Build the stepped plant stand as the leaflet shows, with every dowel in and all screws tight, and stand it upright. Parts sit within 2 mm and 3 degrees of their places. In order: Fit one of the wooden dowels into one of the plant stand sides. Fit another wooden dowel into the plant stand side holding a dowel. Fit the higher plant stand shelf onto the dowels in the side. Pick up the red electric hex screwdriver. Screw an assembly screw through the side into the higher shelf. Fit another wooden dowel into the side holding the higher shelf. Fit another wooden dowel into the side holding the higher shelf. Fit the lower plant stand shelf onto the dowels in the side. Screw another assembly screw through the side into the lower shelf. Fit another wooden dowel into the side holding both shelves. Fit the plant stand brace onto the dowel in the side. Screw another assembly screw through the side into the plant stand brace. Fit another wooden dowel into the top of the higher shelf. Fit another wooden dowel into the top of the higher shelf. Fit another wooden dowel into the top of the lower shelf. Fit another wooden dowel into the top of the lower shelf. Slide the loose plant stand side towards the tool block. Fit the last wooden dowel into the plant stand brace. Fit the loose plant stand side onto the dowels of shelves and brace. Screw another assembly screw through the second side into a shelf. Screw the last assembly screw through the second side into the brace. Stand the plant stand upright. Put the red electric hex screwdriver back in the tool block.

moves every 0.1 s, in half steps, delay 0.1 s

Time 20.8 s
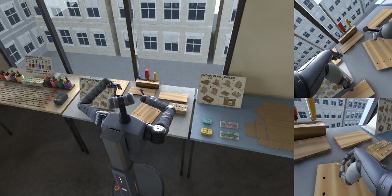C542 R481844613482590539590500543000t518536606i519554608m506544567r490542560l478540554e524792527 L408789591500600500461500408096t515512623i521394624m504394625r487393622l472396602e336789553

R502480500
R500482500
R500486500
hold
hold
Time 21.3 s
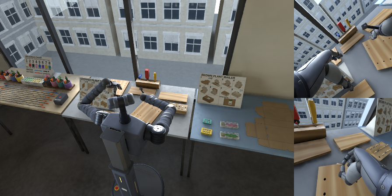C542 R481840613482590539590500543000t518536606i519554608m506544568r490542560l478540554e524790527 L408789591500600500461500408096t515512623i521394624m504394625r487393622l472396602e336789553

hold
R508494494498510510500
R517490490494520517500
R522486487493524521500
R524486487492526523500
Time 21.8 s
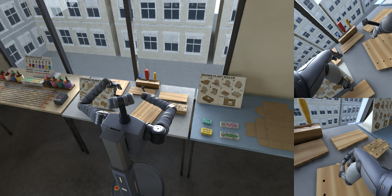C542 R483838612477589539594510532000t518536606i519554608m506544568r490542560l478540554e526790526 L408789591500600500461500408096t515512623i521394624m504394625r487393622l472396602e336789553

R524486487490526524500
R522486487490528524500
R522486487492528525500
R521486489492528525500
R519486490490526524500
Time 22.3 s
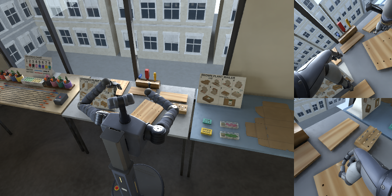C542 R489834608466586539594534506000t518536606i519554608m506544568r490542560l478540554e530790525 L408789591500600500461500408096t515512623i521394624m504394625r487393622l472396602e336789553

R517486490490526524500
R519488490492528525500
R518488492492528525500
R516488492492526525500
R514488493492526525500e503510497
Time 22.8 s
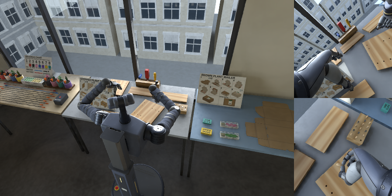C542 R493831606457580542581554480000t518536606i519554608m506544568r490542560l478540554e533791523 L408789591500600500461500408096t515512623i521394624m504394625r487393622l472396602e336789553

R514488493490526524500
R512490493490526524500e509498496
R512490493492528523500e518490492
R512490495492528523500
R512490495492526525500
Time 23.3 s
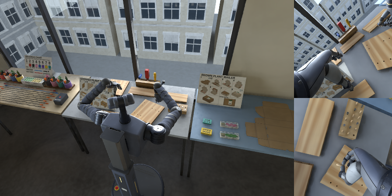C542 R496827605451573548559568456000t518536606i519554608m506544568r490542560l478540554e535791522 L408789591500600500461500408096t515512623i521394624m504394625r487393622l472396602e336789553

R512492495491526527500e514500491
R511492497492526525500e519492490
R509492496492526525500
R510492494492526525500
R510494494492526525500
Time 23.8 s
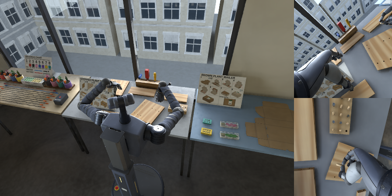C542 R499825604448565555529574440000t518536606i519554608m506544568r490542560l478540554e539792519 L408789591500600500461500408096t515512623i521394624m504394625r487393622l472396602e336789553

R509494496492528525500
R509496498492528525500
R509496496492526525500
R507498496491526527500
R507498496491526527500
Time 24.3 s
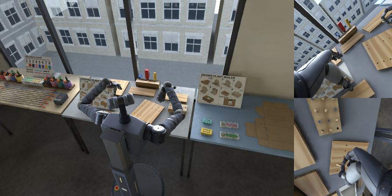C542 R501824603448558563495572431000t518536606i519554608m506544568r490542560l478540554e542796516 L408789591500600500461500408096t515512623i521394624m504394625r487393622l472396602e336789553

R509498496494526525500
R509500496494526525500
R510502494492526525500
R510502494492526525500
R512502495492526525500
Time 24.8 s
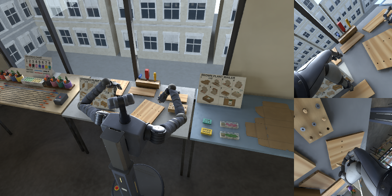C542 R504824602453551572462562431000t518536606i519554608m506544568r490542560l478540554e545802511 L408789591500600500461500408096t515512623i521394624m504394625r487393622l472396602e336789553

R512506495492528525500
R514506493491526527500
R514506491493526527500
R517508490494526525500
R519512488492526525500
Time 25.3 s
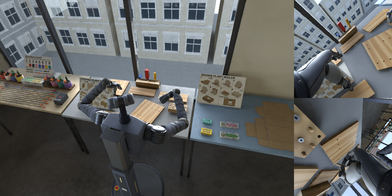C542 R508825600460546579432544441000t518536606i519554608m506544568r490542560l478540554e548809503 L408789591500600500461500408096t515512623i521394624m504394625r487393622l472396602e336789553

R522514487491526527500
R524516485491526527500
R527518484492526525500
R529520480492526525500
R532522477491526527500
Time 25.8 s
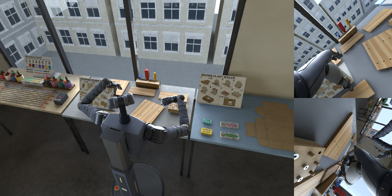C542 R515830597469544584412520457000t518536606i519554608m506544568r490542560l478540554e550818492 L408789591500600500461500408096t515512623i521394624m504394625r487393622l472396602e336789553

R539524475491526527500e502534451
R542528473492524525500
R539526475493520521500
R534522477494516517500
R522512487498510510500
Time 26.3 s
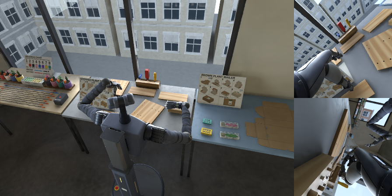C542 R526836590477545586403498476000t518536606i519554608m506544568r490542560l478540554e551825480 L408789591500600500461500408096t515512623i521394624m504394625r487393622l472396602e336789553

hold
hold
hold
hold
hold
R498506500497502503500
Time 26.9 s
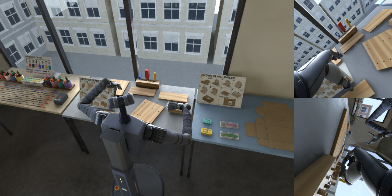C542 R526837590478545587403497477000t518536606i519554608m506544568r490542560l478540554e551825479 L408789591500600500461500408096t515512623i521394624m504394625r487393622l472396602e335789553

R498512501497504505500
R500514500
R500510500
R500506500
hold
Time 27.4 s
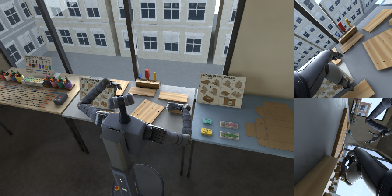C542 R526839590479546586402494479000t518536606i519554608m506544568r490542560l478540554e550826479 L408789591500600500461500408096t515512623i521394624m504394625r487393622l472396602e336789553

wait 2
R500502500
R500506500
R500510500
R500512500
R500510498
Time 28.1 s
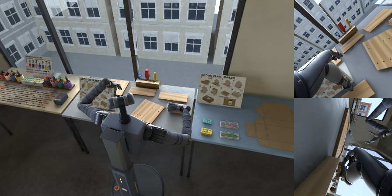C542 R526841590479546586402494479000t517536606i519554608m506544568r490542560l478540554e550827479 L408789591500600500461500408096t515512623i521394624m504394625r487393622l472396602e336789553

hold
hold
R500504500t502502499
R500504500500500502500t501501500i500499499
Rt500499500i500501500
